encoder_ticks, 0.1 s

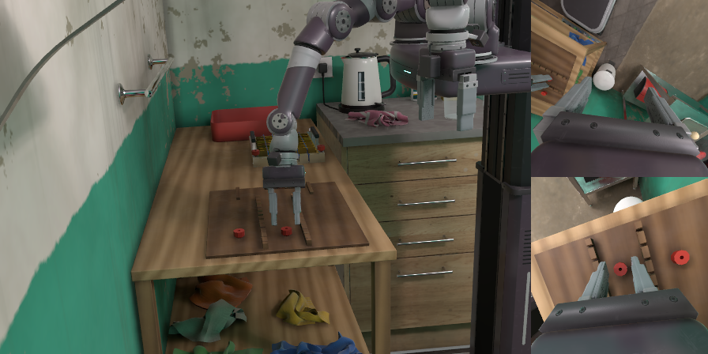R joints -36 87 1 62 52 22 85, 462 183 46, 4 39 -92, 99 -12 0, 41. L joints 63 -1 35 117 0 29 -42, 186 434 317, -1 0 -100, -35 94 0, 94. Torso joints 919. Base. Camera 560 1507 571, -4 -95 -30, -100 6 -6
1640,3040,2063,2749,2640,2295,3018,41,2761,2039,2446,3384,2044,2373,1572,94,919,0,0,2048

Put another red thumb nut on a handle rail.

1640,3069,2061,2723,2643,2294,3017,41,2762,2039,2446,3384,2044,2373,1571,94,919,0,0,2048
